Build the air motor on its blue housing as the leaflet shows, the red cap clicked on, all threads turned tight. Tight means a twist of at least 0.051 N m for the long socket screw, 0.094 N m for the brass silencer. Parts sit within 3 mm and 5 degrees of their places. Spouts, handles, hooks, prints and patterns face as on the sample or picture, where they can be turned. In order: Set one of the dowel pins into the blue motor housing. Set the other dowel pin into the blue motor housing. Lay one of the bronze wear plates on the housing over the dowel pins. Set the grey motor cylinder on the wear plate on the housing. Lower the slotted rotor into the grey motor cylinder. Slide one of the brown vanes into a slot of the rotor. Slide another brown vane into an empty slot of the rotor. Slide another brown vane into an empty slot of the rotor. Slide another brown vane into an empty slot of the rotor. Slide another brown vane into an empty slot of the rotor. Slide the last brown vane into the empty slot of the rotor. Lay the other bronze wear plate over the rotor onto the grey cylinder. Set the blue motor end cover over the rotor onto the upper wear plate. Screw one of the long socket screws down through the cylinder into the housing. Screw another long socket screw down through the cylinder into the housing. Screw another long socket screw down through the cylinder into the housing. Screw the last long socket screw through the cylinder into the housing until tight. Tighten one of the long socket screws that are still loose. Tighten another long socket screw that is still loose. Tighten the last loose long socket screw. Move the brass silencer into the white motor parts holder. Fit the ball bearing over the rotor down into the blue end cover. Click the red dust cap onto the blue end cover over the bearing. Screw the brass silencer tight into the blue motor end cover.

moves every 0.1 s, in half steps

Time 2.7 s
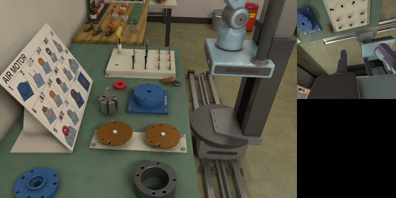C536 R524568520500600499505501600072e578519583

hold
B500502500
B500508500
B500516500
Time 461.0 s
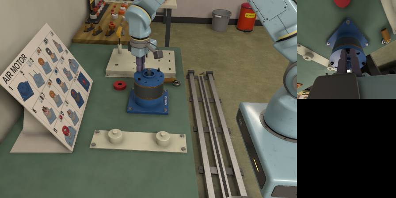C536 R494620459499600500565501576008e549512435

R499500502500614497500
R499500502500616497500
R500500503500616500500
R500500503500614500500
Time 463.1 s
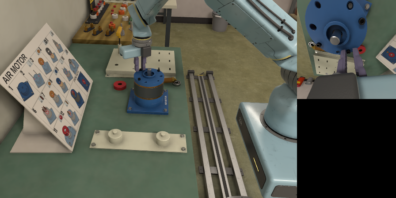C536 R496620460500600500411500455015e528524400

hold
R500500500
R503496500500494500500
R502492501500478500500
R502488504500462500500
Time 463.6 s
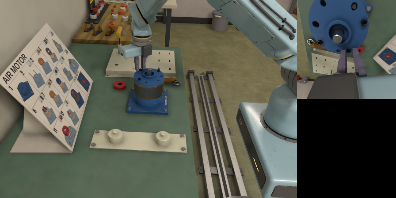C536 R496619460499600500416500445015e529523401

R501474514500452500500
R501464527500446500507
R501478551500430500500
R502502574500412500500
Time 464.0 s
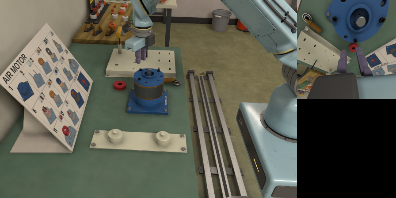C536 R496614469499600500452500412022e533518409

R502512584498406499500
R503512582500404500500
R503514585500400500500
R503514585500400500500
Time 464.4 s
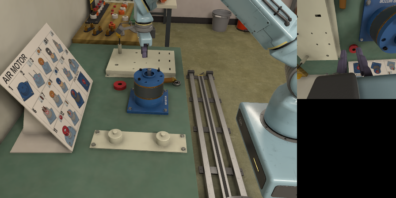C536 R496617487500600500524500403022e536521429

R502514584500402500500
R502512584500404500500
R503514582500404500500
R503514582500404500500
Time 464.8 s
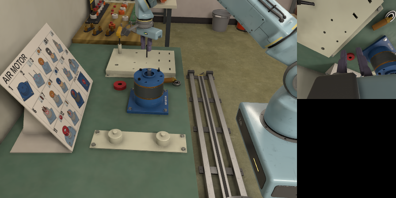C536 R497620506500600500583500445022e541528448

R502512581500406500500
R502512581502406501500
R503514579502408501500
R504512575500412500500
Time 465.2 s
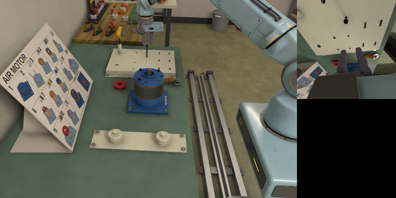C536 R498622524499600500599501513022e546539463

R502510565500424500500
R501508551500438500500
R500506537502454501500
R500506524502472501500
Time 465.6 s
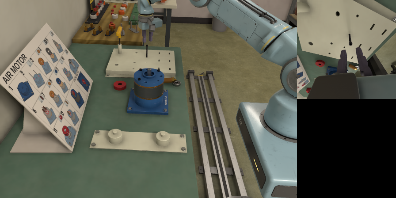C536 R498624534499600500585501552022e548551473

R501502511500486500500
hold
hold
hold
hold
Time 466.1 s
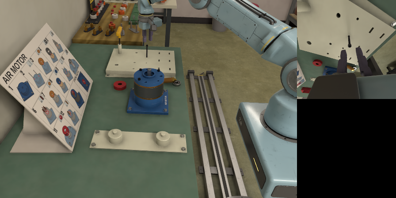C536 R498624535499600500583501556022e548553474

R500516500
R500532500
R503532503
R506520502
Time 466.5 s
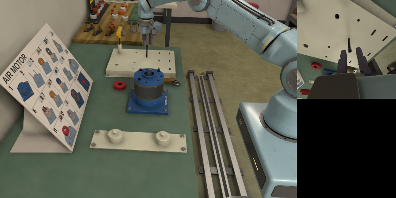C536 R498629535499600500583501556022e548555474

hold
hold
hold
R500500500500500500478
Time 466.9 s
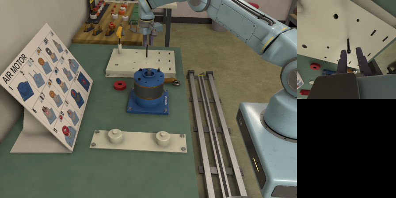C536 R499630535499600500583501555022e548556474

hold
hold
hold
hold
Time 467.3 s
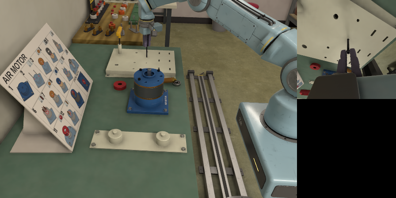C536 R499630535499600500583501555008e548556475

hold
hold
hold
R500482500
R500464497500496500500
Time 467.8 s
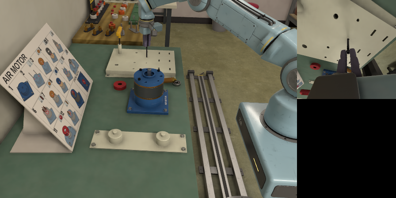C536 R499629535499600500583501555008e548555474

R503460479500474500500
R505466454500450500500
R508468436500428500500
R509466426500414500500e535416475
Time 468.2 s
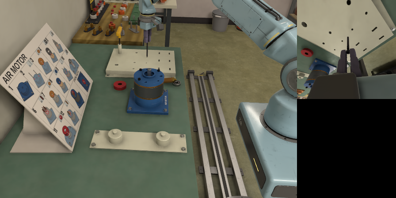C536 R500621526499600500559501581008e551541470

R511468423500408500500
R511466420500406500500
R510466418500406500500
R508468420500408500500
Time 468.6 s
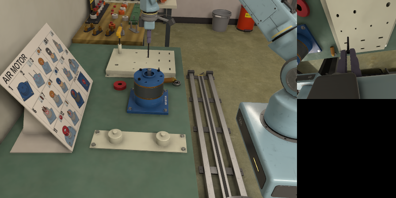C536 R502613509499600500491500600008e559525464

R510468421498408499500
R511466420498406499500
R510468421500408500500
R511468423500408500500
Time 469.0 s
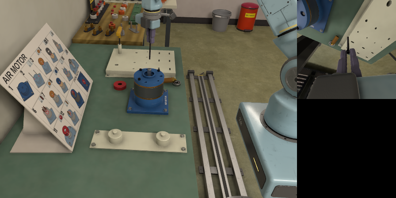C536 R504606491499600500428500570008e567514457

R511468420500406500500
R511468420500406500500
R510468421498408499500
R510468421498410499500e531474482
